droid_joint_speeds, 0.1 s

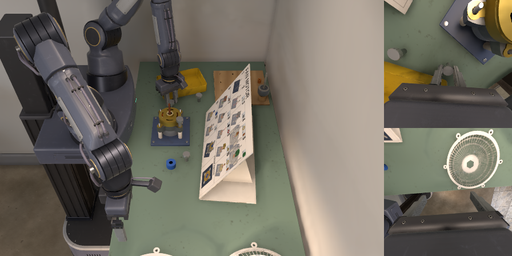R joints 21 1 -37 101 -11 62 -53, 231 -542 256, 0 0 -100, 0 -100 0, 110. L joints -26 47 -14 132 -49 12 9, 312 119 37, 0 0 -100, -83 -56 0, 25. Torso joints 580. Base. Camera 402 -1026 1086, 0 69 -73, 100 0 0

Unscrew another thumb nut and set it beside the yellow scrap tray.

[0.00, -0.01, 0.00, 0.00, 0.00, 0.00, -0.01, 0.00, -0.01, 0.00, -0.01, 0.01, -0.01, -0.01, 0.01, 0.68, 0.001, 0.000, 0.000, 0.00]
